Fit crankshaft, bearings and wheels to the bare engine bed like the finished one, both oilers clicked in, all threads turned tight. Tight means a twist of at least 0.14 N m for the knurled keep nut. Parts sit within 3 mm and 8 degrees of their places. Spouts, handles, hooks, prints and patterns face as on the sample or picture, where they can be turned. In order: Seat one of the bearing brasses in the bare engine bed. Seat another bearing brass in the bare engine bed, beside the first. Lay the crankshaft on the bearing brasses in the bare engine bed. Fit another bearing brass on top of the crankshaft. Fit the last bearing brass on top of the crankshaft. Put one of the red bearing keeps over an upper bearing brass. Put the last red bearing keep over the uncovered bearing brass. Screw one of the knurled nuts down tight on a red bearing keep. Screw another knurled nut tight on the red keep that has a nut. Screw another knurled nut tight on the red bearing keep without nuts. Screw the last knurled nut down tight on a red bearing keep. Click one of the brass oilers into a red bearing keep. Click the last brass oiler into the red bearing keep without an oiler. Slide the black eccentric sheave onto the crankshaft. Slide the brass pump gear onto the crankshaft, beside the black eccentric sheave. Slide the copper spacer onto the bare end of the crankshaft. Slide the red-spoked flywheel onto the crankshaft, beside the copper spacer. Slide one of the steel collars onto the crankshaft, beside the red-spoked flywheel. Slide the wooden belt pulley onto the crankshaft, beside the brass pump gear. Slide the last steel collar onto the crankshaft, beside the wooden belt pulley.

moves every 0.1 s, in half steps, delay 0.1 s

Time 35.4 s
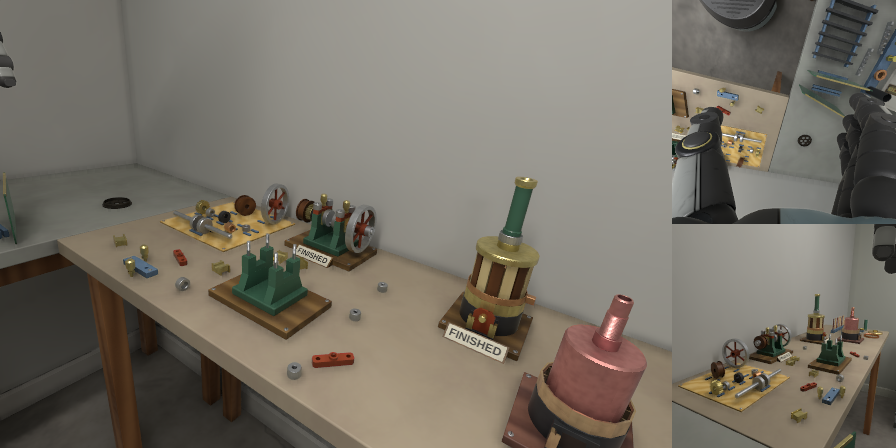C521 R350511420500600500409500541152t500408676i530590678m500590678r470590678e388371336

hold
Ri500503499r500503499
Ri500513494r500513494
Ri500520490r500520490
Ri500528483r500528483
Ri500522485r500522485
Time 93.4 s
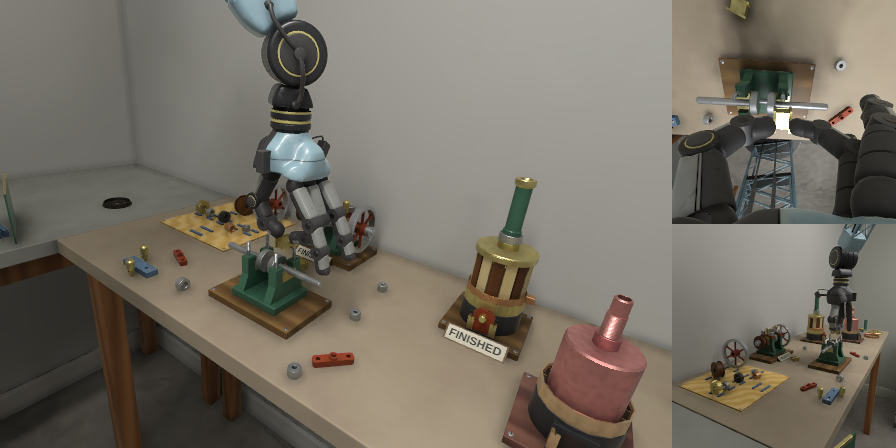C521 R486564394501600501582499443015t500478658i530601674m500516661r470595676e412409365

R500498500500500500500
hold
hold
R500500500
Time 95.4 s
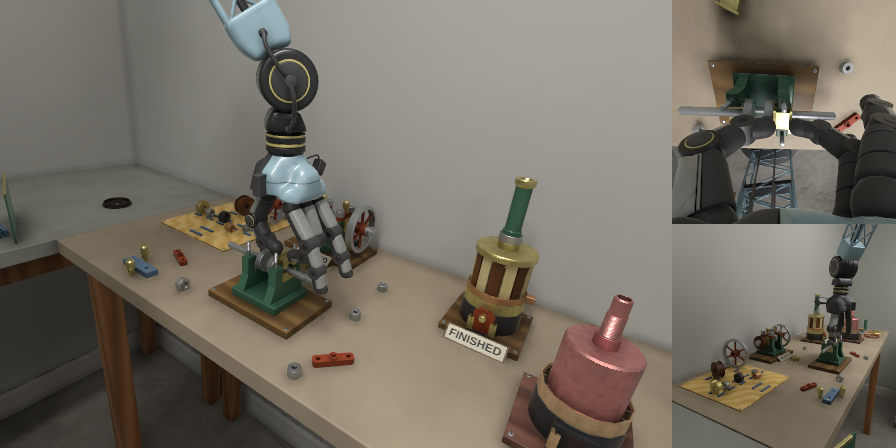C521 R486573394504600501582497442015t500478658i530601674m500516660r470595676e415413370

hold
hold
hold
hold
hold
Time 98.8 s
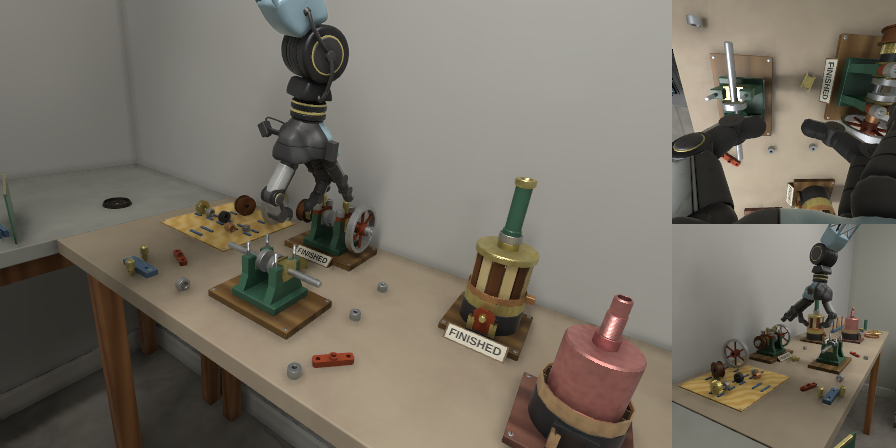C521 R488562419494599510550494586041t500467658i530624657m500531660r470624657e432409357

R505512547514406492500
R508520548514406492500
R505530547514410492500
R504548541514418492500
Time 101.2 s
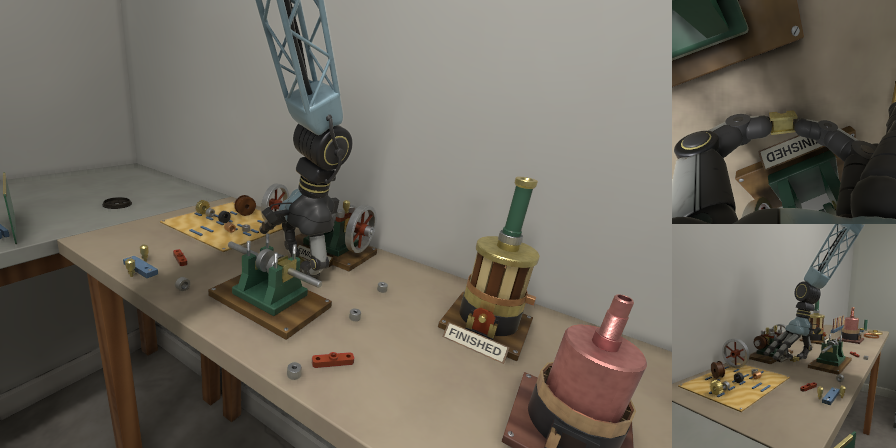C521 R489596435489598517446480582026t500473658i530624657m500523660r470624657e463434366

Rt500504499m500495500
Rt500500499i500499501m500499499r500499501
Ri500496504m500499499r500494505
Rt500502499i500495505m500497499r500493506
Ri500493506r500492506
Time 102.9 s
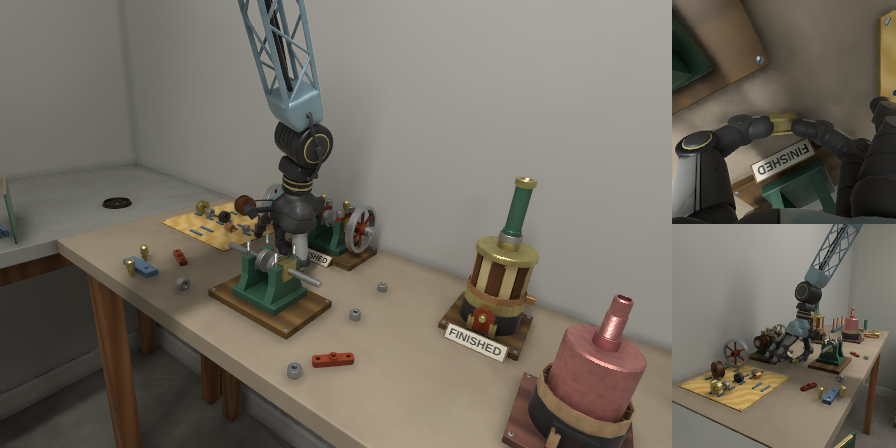C521 R481596437491598519457479588019t500476658i530610668m500519660r470611667e457432369

R492500502500516500500
hold
hold
R500500500i500501500
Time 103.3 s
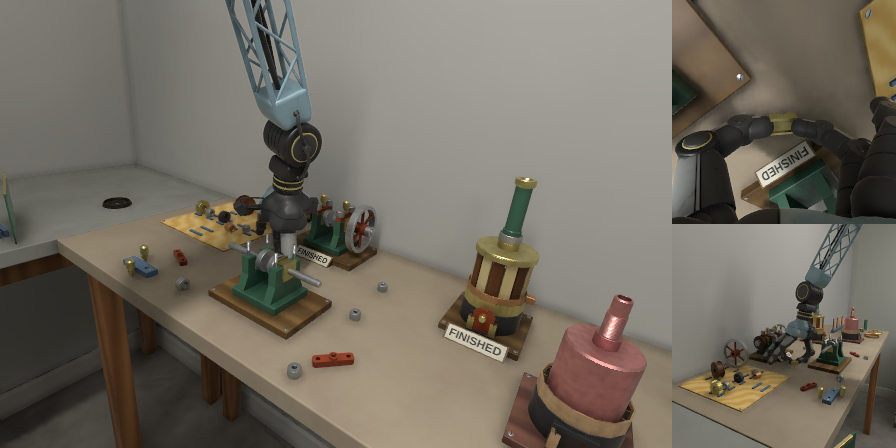C521 R479597437493598519469479593019t500476658i530610667m500519660r470611667e453431370

Rt500501499i500504498m500499499r500503498
Rt500499500i500510493m500503500r500510493
Rt500498500i500512491m500505500r500512491
Rt500498500i500510492m500505500r500511492
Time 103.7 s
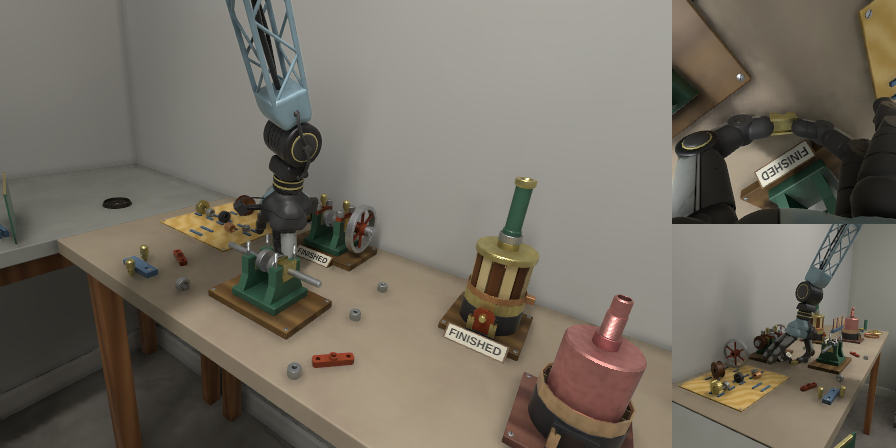C521 R479597437493598519469479593020t500476658i530614665m500520660r470614665e453431371

Ri500506495m500504500
R500496500
R500480500t500496500m500504500
R499466498499496498500t500498500m500501500
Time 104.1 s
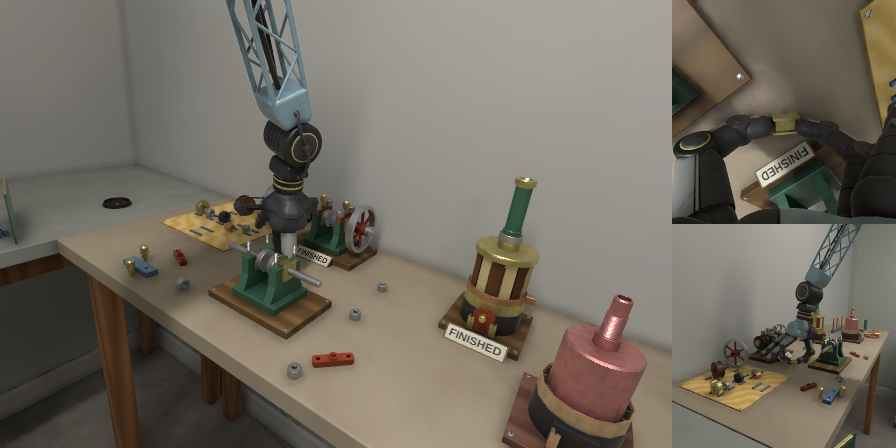C521 R479596437493598519469479593027t500474658i530624657m500524660r470624658e453431370

R499468498499472494500t500498500m500501500
R500478500496446488500
R501488502494428485500
R498494501493418483500e496500505
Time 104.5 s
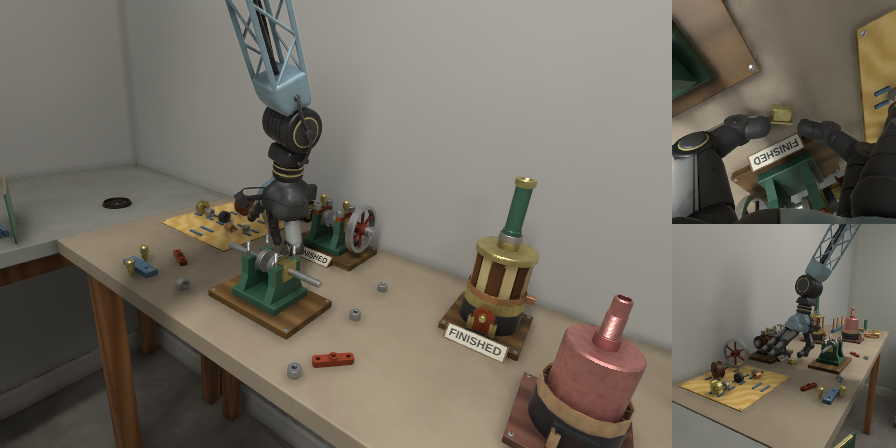C521 R479591437494598518455481587031t500472657i530624657m500526660r470624658e451427368

R498496501494416485500
R500496500492414486500
R502494499492414489500
R500494500490414490500
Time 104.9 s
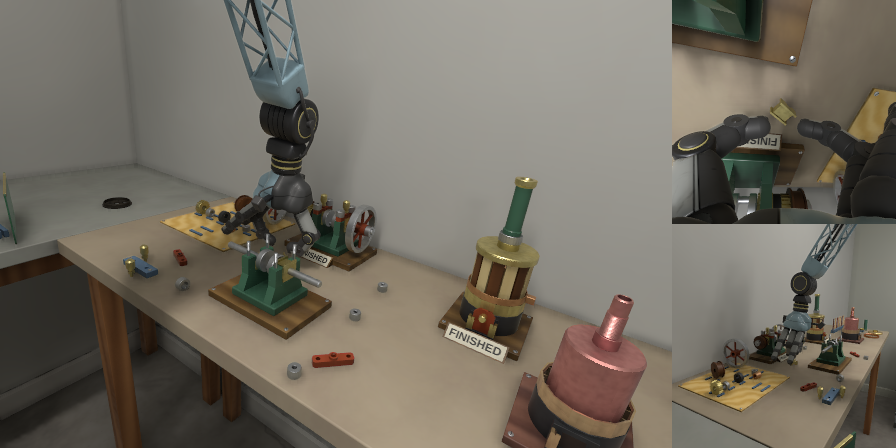C521 R479589437497600509408494538031t500472657i530624657m500526660r470624658e452427368

R500494500489416492500e510508501
R498496501490422494500
R500498500494450497500
hold
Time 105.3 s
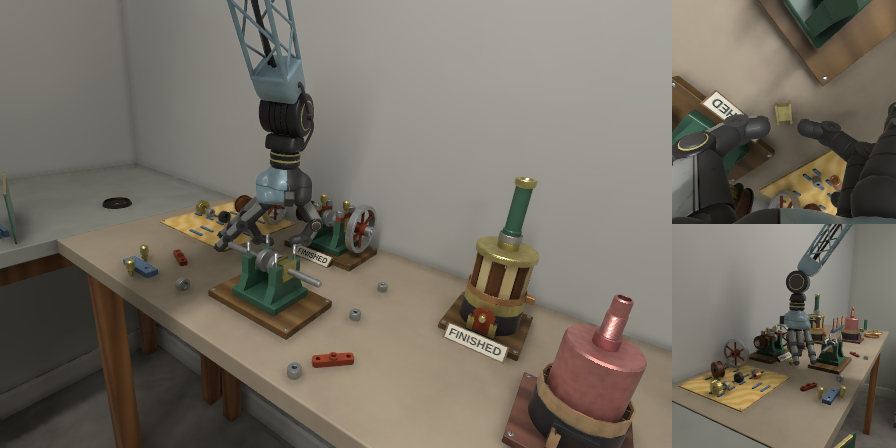C521 R479588437500600501403500476031t500472657i530624657m500526660r470624658e454429368

hold
hold
hold
R496512502
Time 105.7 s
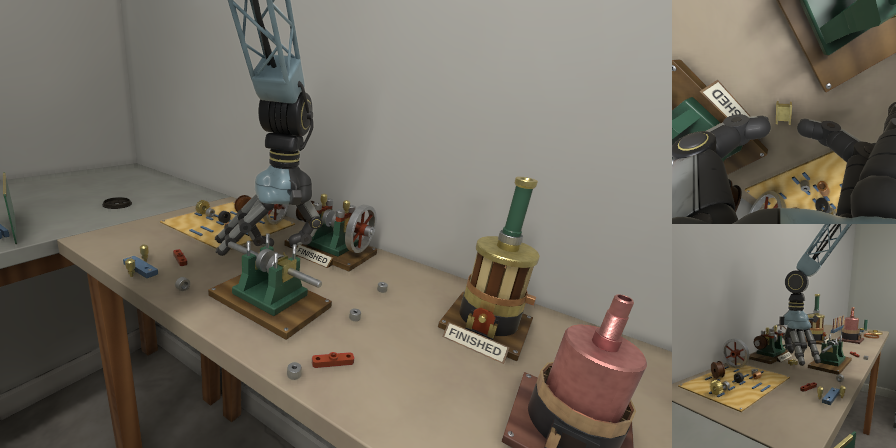C521 R479588437500600500405500469031t500472657i530624657m500526660r470624658e455429368

R496524505
R497530504
R499528503t500502500m500499500
R500520500t500506500m500495500
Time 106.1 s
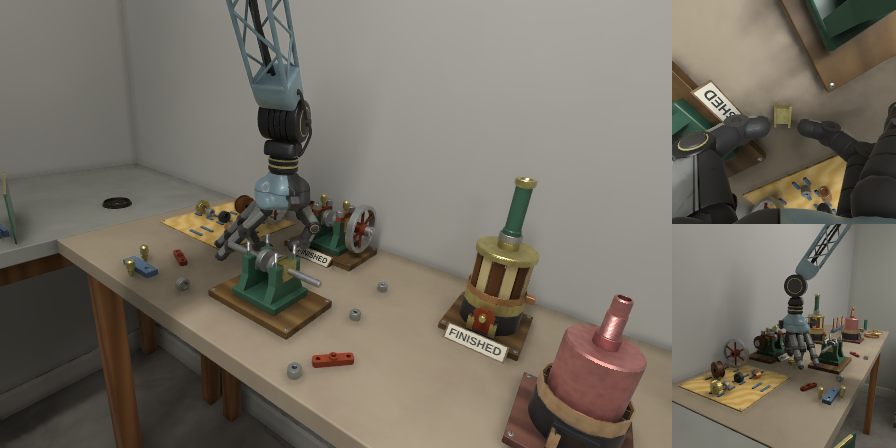C521 R478592438500600500405500469031t500472657i530624657m500526660r470624658e456432370

R500512500
R500506500m500495500
Rm500495500
Rt500502500m500495500
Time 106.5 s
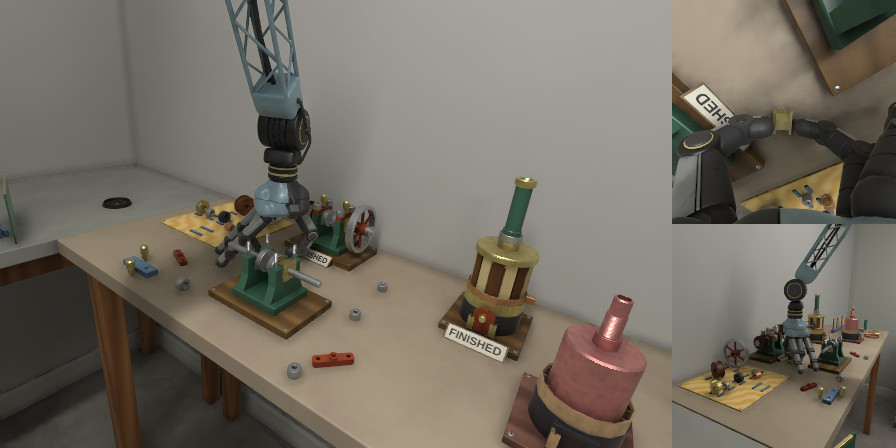C521 R478595438500600500405500469021t500477657i530624657m500522660r470624658e456434371

Rt500503500m500495500
Rt500499500m500499500
Rt500500499i500498502m500497498r500499500
Rt500501498i500493506m500496497r500497503
R502498499t500503499m500495498r500495504
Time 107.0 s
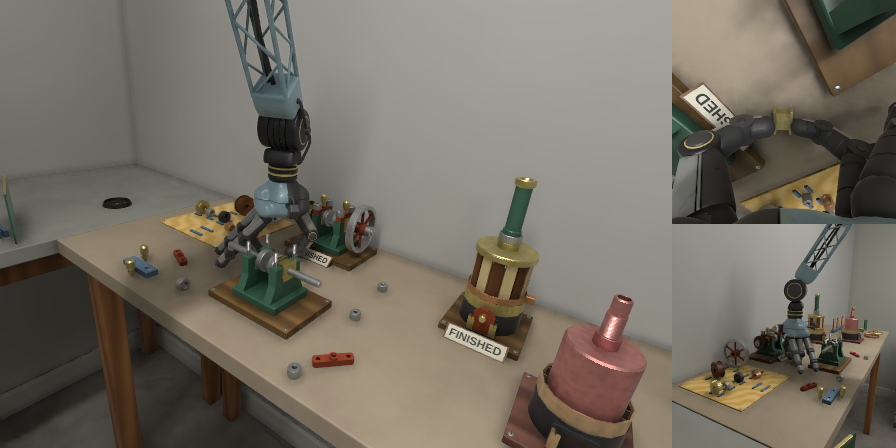C521 R478595438500600500405500469017t500477658i530624657m500518660r470623659e456434371

R502496499i500492506r500497503
R500492500i500493505r500497502
R500488500t500504499i500493505m500496499r500496503
R500476500t500505498i500492505m500495498r500496503
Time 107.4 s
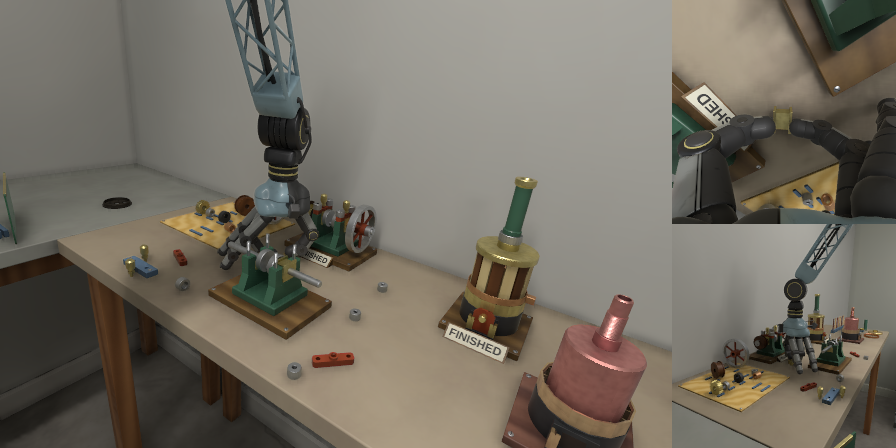C521 R478595438500600500405500469015t500478658i530616664m500516659r470619662e456433371

R499460498i500492505m500493497r500499501
R499440494500512500500t500505497i500492505m500492496r500499501
R497424486500526500500i500492505r500499501
R495416469500540500500i500492505r500498501
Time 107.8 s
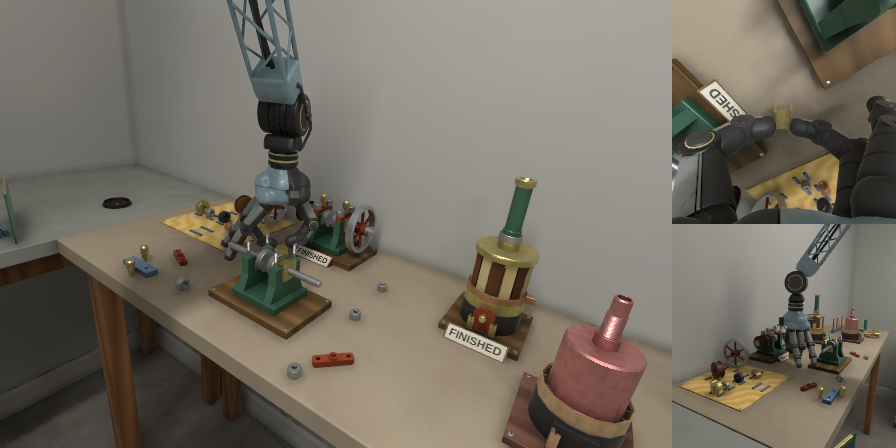C521 R478586437500600500404500472015t500478658i530606670m500517660r470611668e454428367

R491420450500550500500i500493503r500498502
R490430435499558503500e446436450
R488440427499562503500e446442450
R487450421498562501500i500498501r500499501
